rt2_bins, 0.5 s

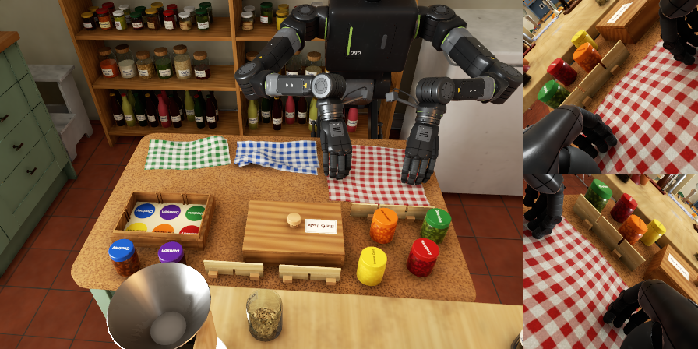R 620 -114 876, 2 1 -100, 97 23 2, 44, tips 15 13 125, 21 71 125, 4 75 125, -13 71 122, -28 74 109. L 627 69 875, 3 -1 -100, -96 29 -3, 39, tips 15 -21 124, 21 -75 125, 4 -75 125, -13 -75 122, -28 -76 109. Base. Camera 1471 -218 1590, -75 -10 -66, -10 99 -3

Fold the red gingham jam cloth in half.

0 128 129 128 128 128 128 192 128 130 127 129 123 128 128 127 128 128 125 128 127 125 128 128 128 128 128 128 128 156 128 131 129 128 129 128 128 130 128 128 127 128 128 127 128 128 128 128
